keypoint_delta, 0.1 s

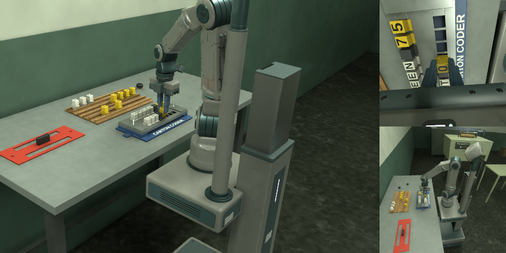R -59 654 1521, -1 100 0, 81 1 -58, 19. Base. Camera 723, 3 43 90, 100 -7 0

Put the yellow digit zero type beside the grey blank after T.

R500505500508500494492500506 B500500500
